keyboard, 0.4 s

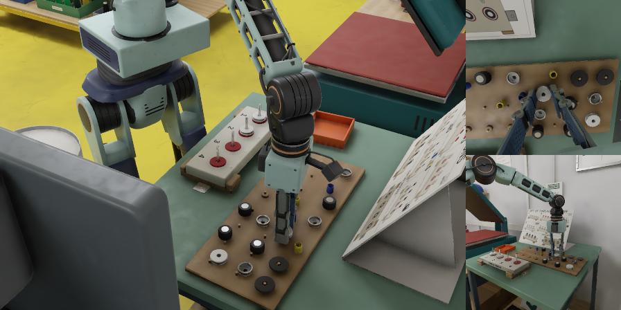R 87 733 742, 0 100 0, -33 -1 -94, 31. Base. Camera 771, -1 61 79, 100 1 0

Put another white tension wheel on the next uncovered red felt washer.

> a4 r64 w14 x6
